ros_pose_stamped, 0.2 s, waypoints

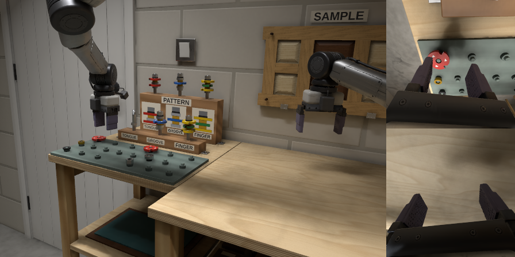R 250 -99 129, 0 0 -100, 0 -100 0, 94. L 405 571 73, 0 0 -100, -57 -82 0, 60. Base. Camera -631 189 325, 97 7 -24, 8 -100 3
right_pose: {position: {x: 0.2504, y: -0.0992, z: 0.1291}, orientation: {x: 1.000, y: 0.000, z: 0.000, w: 0.000}}
right_gripper: {position: 0.0940}
left_pose: {position: {x: 0.4049, y: 0.5705, z: 0.0726}, orientation: {x: 0.954, y: -0.300, z: -0.001, w: 0.002}}
left_gripper: {position: 0.0601}
base: {forward: 0.0000, left: 0.0000, turn_left: 0.000}

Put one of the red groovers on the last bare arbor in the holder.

right_pose: {position: {x: 0.2504, y: -0.0992, z: 0.1290}, orientation: {x: 1.000, y: 0.000, z: 0.000, w: 0.000}}
left_pose: {position: {x: 0.4062, y: 0.5932, z: 0.0530}, orientation: {x: 0.974, y: -0.226, z: -0.002, w: 0.000}}
